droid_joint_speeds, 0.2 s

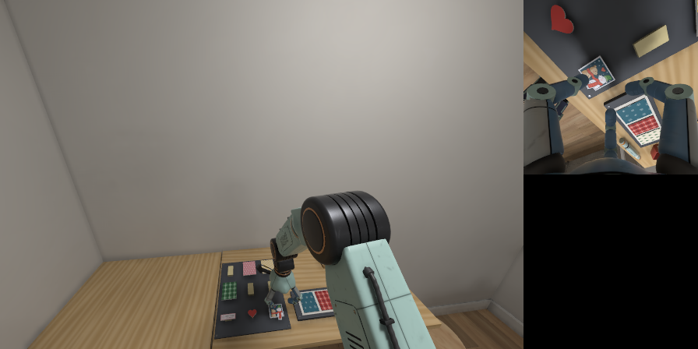R joints 8 32 105 -1 34 69, 487 -79 60, 5 -4 -100, 25 -97 5, 55, tips 0 -44 146, 26 15 134, -28 16 135. Torso joints 292. Base. Camera 57 175 739, 87 -35 -34, -37 -93 0

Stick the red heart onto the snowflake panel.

[-0.43, 0.15, -0.15, -0.04, 0.10, 0.45, 0.70, 0.000, 0.037, -0.037, 0.008, 0.008, -0.005, -0.001, -0.003, -0.001, 0.000, 0.000, 0.000, 0.00]
